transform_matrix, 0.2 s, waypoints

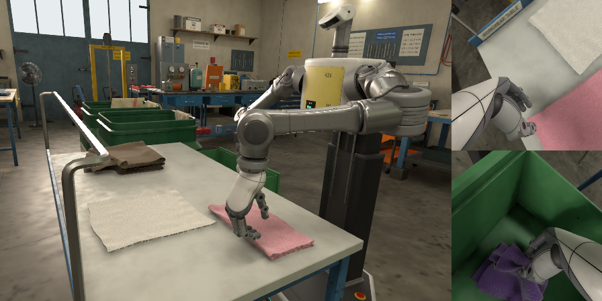R 333 -275 660, 10 -63 -77, -13 76 -64, 9, tips 16 38 135, 25 63 135, 6 64 135, -11 60 132. L 647 427 893, -59 -10 -80, -79 -13 60, 31, tips 15 -27 134, 25 -74 135, 7 -74 135, -11 -75 131. Base. Camera 983 970 1236, -40 -88 -26, -91 40 4
right matrix: -0.987 -0.125 0.103 0.333 -0.162 0.760 -0.629 -0.275 0.001 -0.638 -0.770 0.660; gripper: 0.009; thumb: 0.016 0.038 0.135; index: 0.025 0.063 0.135; middle: 0.006 0.064 0.135; ring: -0.011 0.060 0.132
left matrix: 0.168 -0.786 -0.594 0.647 -0.986 -0.134 -0.102 0.427 0.001 0.603 -0.798 0.893; gripper: 0.031; thumb: 0.015 -0.027 0.134; index: 0.025 -0.074 0.135; middle: 0.007 -0.074 0.135; ring: -0.011 -0.075 0.131
base: 0.000 0.000 0.000

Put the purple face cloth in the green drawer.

right matrix: -0.986 -0.129 0.103 0.333 -0.165 0.767 -0.619 -0.273 0.001 -0.628 -0.778 0.659; gripper: 0.000; thumb: 0.019 0.057 0.129; index: 0.023 0.056 0.132; middle: 0.006 0.062 0.134; ring: -0.011 0.060 0.131
left matrix: 0.155 -0.789 -0.595 0.647 -0.988 -0.122 -0.095 0.426 0.002 0.603 -0.798 0.893; thumb: 0.015 -0.028 0.135; ring: -0.011 -0.074 0.131
